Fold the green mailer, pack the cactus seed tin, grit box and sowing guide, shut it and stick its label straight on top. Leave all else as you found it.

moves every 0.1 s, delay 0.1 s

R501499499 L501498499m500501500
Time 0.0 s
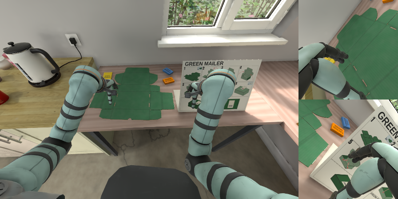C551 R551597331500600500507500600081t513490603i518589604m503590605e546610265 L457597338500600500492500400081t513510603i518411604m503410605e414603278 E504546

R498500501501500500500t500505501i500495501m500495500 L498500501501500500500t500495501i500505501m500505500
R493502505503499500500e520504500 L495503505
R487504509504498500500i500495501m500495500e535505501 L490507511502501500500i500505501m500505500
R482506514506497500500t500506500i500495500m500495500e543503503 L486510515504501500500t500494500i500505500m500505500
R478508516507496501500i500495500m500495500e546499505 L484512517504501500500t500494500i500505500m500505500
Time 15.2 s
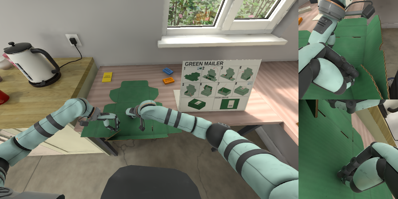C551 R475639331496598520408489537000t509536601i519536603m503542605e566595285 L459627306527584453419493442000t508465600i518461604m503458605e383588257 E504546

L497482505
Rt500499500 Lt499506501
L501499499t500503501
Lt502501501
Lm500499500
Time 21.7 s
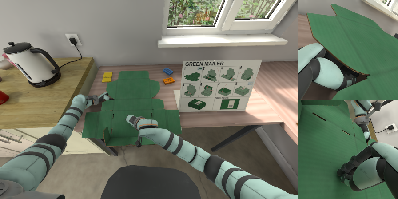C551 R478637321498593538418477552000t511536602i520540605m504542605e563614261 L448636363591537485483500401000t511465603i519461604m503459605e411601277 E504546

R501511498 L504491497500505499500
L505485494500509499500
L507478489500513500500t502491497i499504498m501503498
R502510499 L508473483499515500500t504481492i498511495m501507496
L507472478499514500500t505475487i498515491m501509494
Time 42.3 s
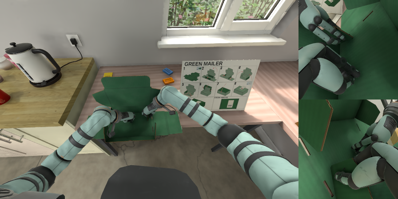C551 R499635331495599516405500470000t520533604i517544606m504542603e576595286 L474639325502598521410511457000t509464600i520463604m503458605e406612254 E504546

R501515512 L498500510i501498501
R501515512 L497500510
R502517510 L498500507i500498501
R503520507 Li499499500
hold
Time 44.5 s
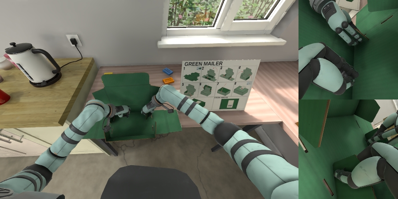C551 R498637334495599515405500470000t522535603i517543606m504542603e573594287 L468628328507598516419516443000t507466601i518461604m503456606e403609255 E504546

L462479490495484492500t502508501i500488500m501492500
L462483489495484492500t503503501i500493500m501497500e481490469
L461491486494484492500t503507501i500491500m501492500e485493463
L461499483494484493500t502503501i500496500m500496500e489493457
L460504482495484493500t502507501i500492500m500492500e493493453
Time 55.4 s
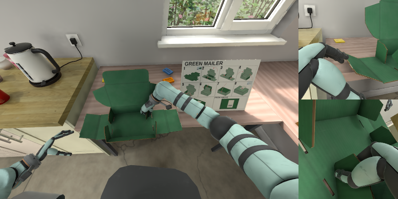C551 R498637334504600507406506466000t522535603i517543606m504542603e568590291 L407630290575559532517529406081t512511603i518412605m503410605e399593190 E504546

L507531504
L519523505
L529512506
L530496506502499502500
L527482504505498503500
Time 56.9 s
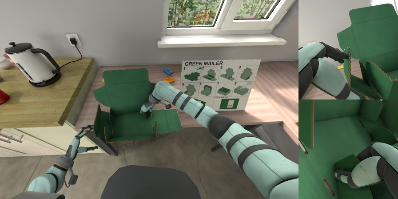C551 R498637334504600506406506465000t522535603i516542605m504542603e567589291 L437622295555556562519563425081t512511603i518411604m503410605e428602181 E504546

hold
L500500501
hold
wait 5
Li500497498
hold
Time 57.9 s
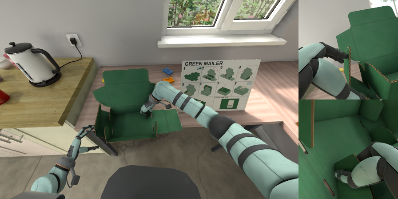C551 R498637334504600506406506465000t522535603i516542605m504542603e568589291 L437622295555555563519565426081t512511603i518411604m503410605e429602181 E504546

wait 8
Li501498498
hold
hold
Li501498498
Li501497498
hold
hold
Li501497498
Li502497498
Li502496497
hold
hold
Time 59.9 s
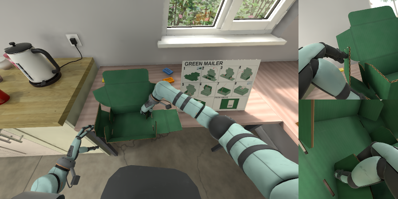C551 R498637334504600506406506465000t522535603i516542605m504542603e568589291 L437622295555555563519565426081t512511603i518410604m503410605e429602181 E504546

hold
L495502501497501499500i501497498
L488505501493502498500i500497498
L481508500489503496500i500497498
L478511500487503494500i500497498
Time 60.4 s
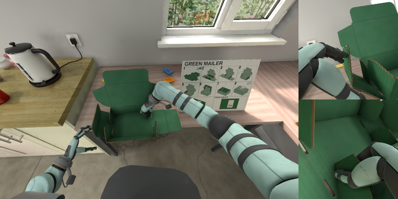C551 R498637334504600506406506465000t522535603i516542605m504542603e567589291 L434624294558558558519559422081t512511603i519409603m503410605e423600182 E504546

L483514501487504493500i500497498
L491517502487504492500i500497498
L498519502487504492500
L504520503487505492500
L512519503488504492500i500498498
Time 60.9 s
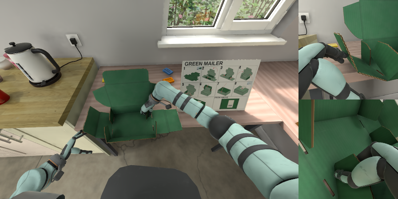C551 R498637334504600506406506465000t522535603i516542605m504542603e568589291 L428633293570560538520536409081t512511603i518409603m503410605e405595186 E504546

L519514503490503493500i500498498
L521499503494500497500
L524486505497498502500i502502500e469479512
L529483507499499505500i502504501e447464531
L530482506501499505500i503504501e430448562
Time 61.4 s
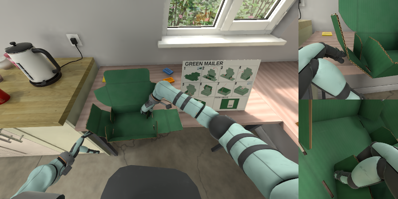C551 R498637334505600506406507465000t522533604i516541605m504542603e568589291 L438634294574559532522524405081t512511603i516407602m503410605e395590192 E504546

L526483503502497507500e447457566
L523487502503495509500e478485544
R503509501 L518488502506495510500e499506514
L512487501511496510500t500499500i503498498m500501500
L510488502514497510500i503496497
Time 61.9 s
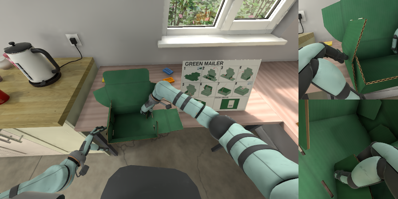C551 R498637334505600506406506465000t522534604i516541605m504542603e568589291 L449627295561567543526535410081t512511603i517413605m503410605e375577214 E504546

L510490502514497510500t500499501i503497498m500502500
L510493503513498509500
L510495504513499509500t500497501i501502499m500503500
L508496505512500507500i500503501
L506496506510501504500t500495501i500506502m500503501
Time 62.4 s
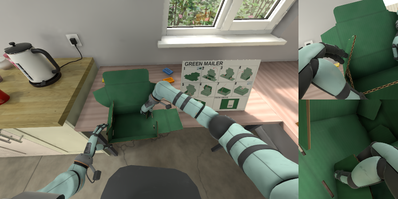C551 R498637334505600506406506465000t522534604i516541605m504542603e568589291 L453622297547562562521561423081t512508604i519411603m503413605e384588207 E504546

L505497506508502503500i499506502m500504500
L504498506507502503500t500498500i499507501m500503500
L504498506507502503500t501498500i500505501m501500500
L504498506507502502500t501492502i500507502m500501501
L504498506507502502500t500491502i501505501
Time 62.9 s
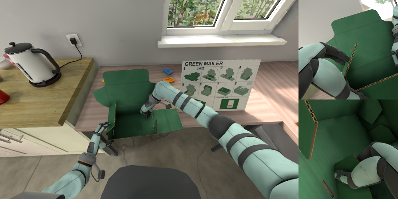C551 R498637334505600506406506465000t522534604i516541605m504542603e568589291 L455621300546555570515573433075t512505604i517420605m504416605e387592206 E504546

L504498506507502503500t500490501i501504500m500503500
L504498506507502503500
L504498506506502502500t502495500i501502500
L503498506505502502500t502495500i501503500m500502500
L503498505504501502500t502495500i500503500m500503500
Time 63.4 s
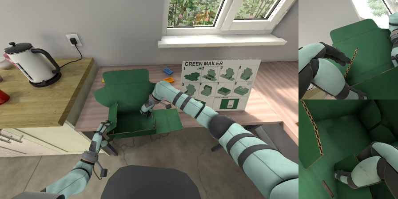C551 R498637334505600506406506465000t522534604i516541605m504542603e568589291 L457620302546548575509582443064t511498605i517425605m504419605e387594210 E504546

Lt502494500
Lt502493500i500502500m500503500
Lt502493500i501502500m500503500
Lt502493500i501503500m500503500
Lt501493500i501504500m500503500
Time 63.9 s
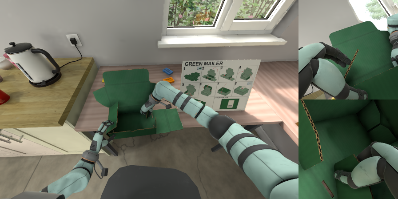C551 R498637334505600506406506465000t522534604i516541605m504542603e568589291 L457620302546546576507583445057t512495605i517428605m504424605e387595211 E504546

Lt501493500i500504500m500503500
Lt500493500i500504500
Li500504500m500502500
L502500502499501500500t500492500
R502511501 L505501503495501500500
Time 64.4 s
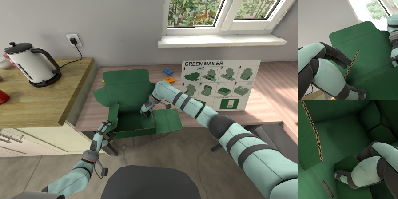C551 R498637334505600506406506465000t522534604i516541605m504542603e568589291 L457620302546546576507583445053t513494605i517430605m504427605e387595211 E504546

L508502503492502501500i501504500
R503512501 L509502503492502501500
L509502503491502501500t502494500i501506500m500503500
L508502503490502501500t502494500i500506500
L507502504489502502500i500506499m500504499
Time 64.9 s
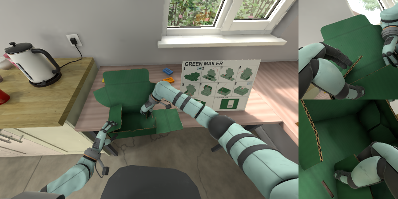C551 R498637334505600506406506465000t522534604i516541605m504542603e567589291 L461621303547557567504575433044t512488605i517434605m504429605e389596210 E504546

L506503504487503503500t501495499i500506499m500504499
L505503503488502504500t500495499
L503503502493501503500t500495499i501504500m500504500
hold
hold
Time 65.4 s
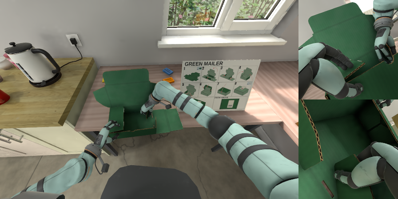C551 R498637334505600506406506465000t522534604i516541605m504542603e567589291 L462623303546569556499563422036t512483604i518439605m504431605e384594218 E504546

L501501502i500502500
L500500502496502500500t501498500m500504500
L499500501491506502500t501501500i500499500m500503500
L498500500487509504500t500506500i500493500m500500501
L497500499485510505500t500508500i500491500m500499500e475463539
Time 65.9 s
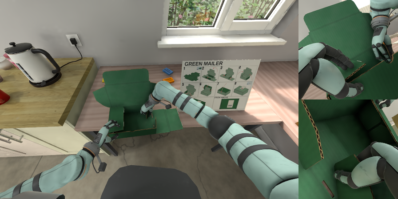C551 R498637334504600506406506465000t522534604i516541605m504542603e567589291 L462623303547574547493557418037t513484604i518439605m503430605e380590223 E504546

L497500499485511505500m500501500
L497499499485511505500t499508500i500493500m500499499
L497499500486512506500t500505500
L496499501489513506500t500505500i500495500m500500499
L495499501491514505500t500503500i500496500m500501500e497459531
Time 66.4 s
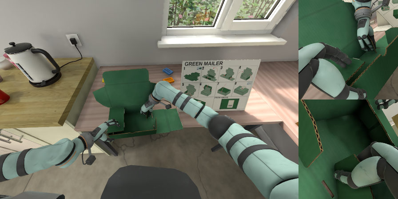C551 R498637334504600506406506465000t522534604i516541605m504542603e567589291 L460622301546587518470534411056t513494604i518427605m504424605e370568243 E504546

L495499502493516505500t500504500i500496500m500500501e501458533
L495499504495516505500t500504500i500496500m500500501e504457534
L495499504495516505500t500504500m500500501e508458534
L494499504495516506500t500504500i500497500m500499501e510463530
Re498504496 L494499504495516506500m499498500e512468526
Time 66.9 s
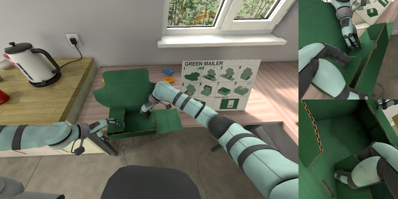C551 R498637334504600506406506465000t522534604i516541605m504542603e567590291 L457622301539592496442522421066t513500604i518422605m504421605e371546260 E504546

R503512500 L495499504496517505500m499499500
L496500505498517503500
L497501505500517501500t500499500
L498502506502517499500m499502501e501506506
Re499505498 L500502506502517498500t500498500i500502500m499503500e500514503
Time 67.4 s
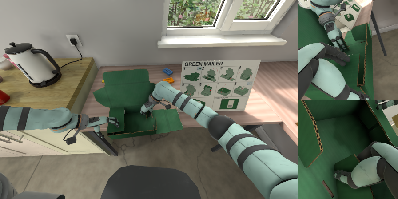C551 R498638334504600506406506465000t522534604i516541605m504542603e567590291 L454621302531594484420517443069t513501604i518420605m504420605e375536270 E504546

L500503506503517497500
L500503507503517497500t500497500m500501500
L500503507503517497500t500498500i500501500m500502500e502516506
L501503507503517497500t500496500i500502500e502517506
L501502506504517497500t500499500e504516508
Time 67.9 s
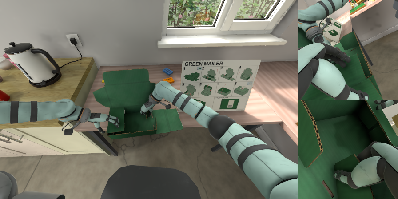C551 R498638334504600506406506465000t522534604i516541605m504542603e567590291 L453622305531593479407525472063t513498604i518422605m503423605e376543272 E504546

L501503505503514499500t500498500m500501501e504515507
L502504504502507502500t500493501i500504501m500502501e503510505
L503505502501502504500t500486500i500508500m500505500e502506503
L504506502501501504500t501477498i499514500m500508500
L504506502500500504500t501480497i499513499m500510500
